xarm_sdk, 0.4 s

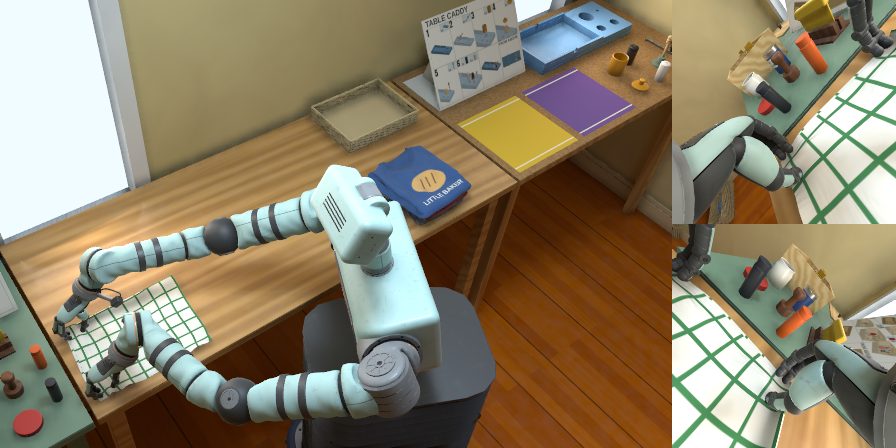R 731 -183 14, 2 1 -100, 91 40 2, 22, tips 12 22 104, 18 57 105, 3 56 105. L 658 -19 14, 2 0 -100, -93 -37 -2, 21, tips 13 -22 104, 18 -56 106, 3 -56 105. Base. Camera 387 889 1491, -17 -66 -73, -98 19 6
right.set_servo_cartesian([730.8, -183.4, 13.8, 178.6, 0.1, 113.8])
right.set_gripper_position(233)
right.move_thumb(12.2, 21.9, 104.4)
right.move_index(17.7, 56.8, 105.0)
right.move_middle(3.2, 56.2, 105.2)
left.set_servo_cartesian([657.6, -19.1, 13.7, -178.9, -0.3, -68.0])
left.set_gripper_position(223)
left.move_thumb(12.6, -22.2, 104.0)
left.move_index(17.9, -56.1, 105.6)
left.move_middle(3.2, -55.9, 105.3)
base.move(0.0, 0.0, 0.0)

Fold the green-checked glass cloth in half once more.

right.set_servo_cartesian([725.5, -186.5, 10.8, 178.6, 0.1, 113.7])
right.set_gripper_position(111)
right.move_thumb(12.5, 27.4, 104.5)
right.move_index(17.7, 51.8, 105.0)
right.move_middle(3.2, 48.5, 105.3)
left.set_servo_cartesian([652.6, -20.3, 10.2, -179.0, -0.2, -68.0])
left.set_gripper_position(0)
left.move_thumb(12.7, -27.2, 104.3)
left.move_index(18.0, -46.1, 105.0)
left.move_middle(3.2, -48.1, 105.4)
base.move(0.0, -0.1, 0.0)
